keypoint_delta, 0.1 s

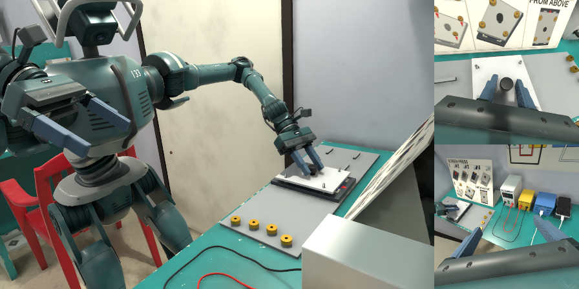R -184 122 421, 79 59 -15, -16 -4 -99, 110. L 230 378 749, 35 65 -67, -89 0 -46, 38. Base. Camera 1234, -4 35 94, 99 10 0

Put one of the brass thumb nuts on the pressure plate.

R500500500 L499483499500500500500500500 B500500500
